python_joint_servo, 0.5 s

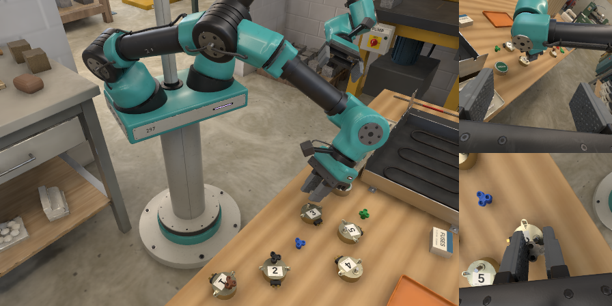R joints -29 73 62 -42 85 -34, 714 40 870, -7 -56 -83, -99 10 2, 21. L joints 26 16 123 93 55 53, 510 293 1043, 73 -66 -20, -56 -73 39, 94. Camera 1074 -411 1444, -66 40 -64, 52 85 0
right.servo_j([-0.513, 1.279, 1.082, -0.733, 1.479, -0.599])
right.gripper.move(0.021)
left.servo_j([0.458, 0.287, 2.142, 1.624, 0.955, 0.919])
left.gripper.move(0.094)

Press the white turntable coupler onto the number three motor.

right.servo_j([-0.500, 1.268, 1.124, -0.749, 1.447, -0.591])
right.gripper.move(0.000)
